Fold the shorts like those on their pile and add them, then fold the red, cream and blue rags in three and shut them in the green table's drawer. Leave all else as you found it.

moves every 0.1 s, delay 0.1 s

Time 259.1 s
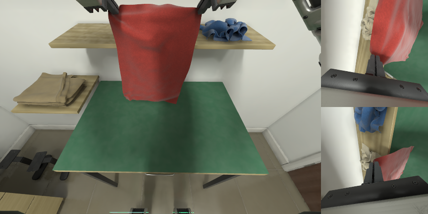C550 R531521365487569571524572434002e590526300 L466521365514567573499574433002e400502286 E500550

hold
hold
hold
hold
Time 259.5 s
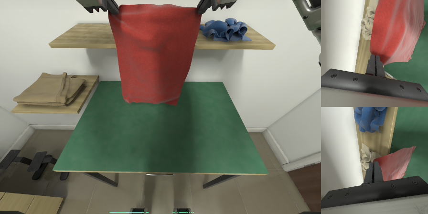C550 R531521365487569571524572434002e590526300 L466521365514567573499574433002e400502286 E500550

hold
hold
hold
hold
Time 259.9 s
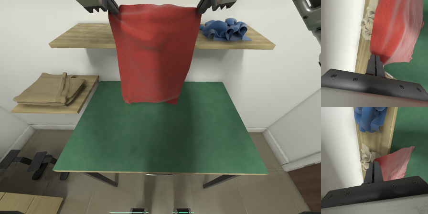C550 R531521365487569571524572434002e590526300 L466521365514567573499574433002e400502286 E500550

hold
hold
hold
hold
